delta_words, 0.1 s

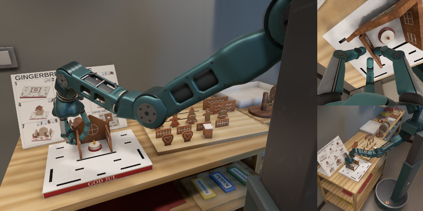R -296 367 660, 5 100 3, 78 -2 -62, 22, tips 0 -19 152, 16 9 152, -17 10 152. Base. Camera 448, -1 36 93, 100 2 0

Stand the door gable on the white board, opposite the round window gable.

R up 5 open 6t500496500i505502500m496502500 B500500500
